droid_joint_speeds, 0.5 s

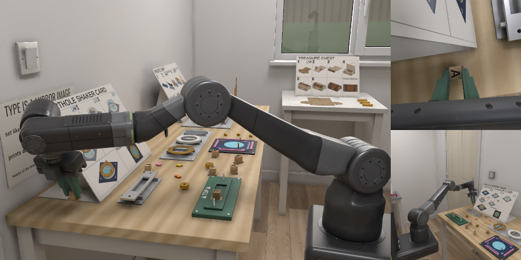R joints -28 72 19 -18 98 116, 754 223 54, 0 -36 -93, -100 -2 1, 19. Torso joints 301. Base. Camera 179 961 452, 30 -92 -26, -95 -31 -1

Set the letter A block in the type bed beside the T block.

[-0.06, -0.64, 1.15, -0.10, -0.82, -0.87, 0.90, -0.001, 0.000, 0.000, 0.000]
